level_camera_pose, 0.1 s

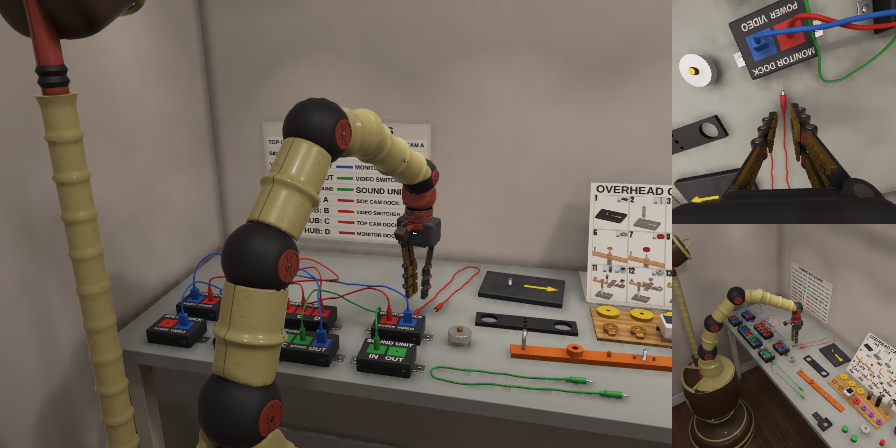R 172 604 1242, 0 100 0, -83 0 55, 21. Base. Camera 1489, -1 33 94, 100 4 0
R543651561500600500417500555021 B500500500

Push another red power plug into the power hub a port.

R543658561500600500416500555021
